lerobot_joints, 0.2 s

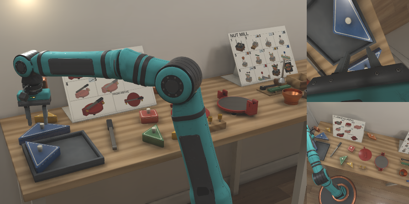R joints -85 10 86 0 85 60, 117 694 986, 0 0 -100, -44 90 0, 46. Base. Camera -957 -107 1593, 88 28 -39, 30 -95 -2
{"j1.pos": -85.4, "j2.pos": 9.6, "j3.pos": 85.7, "j4.pos": 0.0, "j5.pos": 84.5, "j6.pos": 59.5, "grip.pos": 42, "forward.pos": 0.0, "left.pos": 0.0, "turn_left.pos": 0.0}

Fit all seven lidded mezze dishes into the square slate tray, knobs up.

{"j1.pos": -81.0, "j2.pos": 13.6, "j3.pos": 80.7, "j4.pos": 0.0, "j5.pos": 85.4, "j6.pos": 43.9, "grip.pos": 42, "forward.pos": 0.0, "left.pos": -0.1, "turn_left.pos": 0.0}
